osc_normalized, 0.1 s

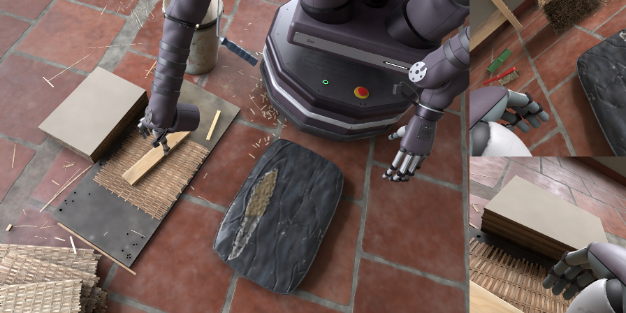R 538 -542 95, 13 -5 -99, -38 -92 0, 82, tips 15 -7 140, 21 90 141, 4 91 141, -12 91 136, -27 94 121. L 429 165 269, 0 0 -100, -100 0 0, 114, tips 15 24 137, 21 -109 141, 4 -109 140, -13 -110 136, -28 -111 118. Camera 970 -200 1049, -44 -7 -89, -30 95 8

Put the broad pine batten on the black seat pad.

[0.006, 0.001, -0.070, 0.000, 0.000, 0.000, -0.31, 0.000, 0.010, 0.000, 0.000, -0.012, 0.000, 0.000, -0.012, 0.000, 0.000, -0.012, 0.000, 0.000, -0.007, 0.000, 0.000, 0.000, 0.000, 0.000, 0.000, 0.000, -1.00, 0.000, 0.000, 0.000, 0.000, 0.000, 0.000, 0.000, 0.000, 0.000, 0.000, 0.000, 0.000, 0.000, 0.000, 0.000]
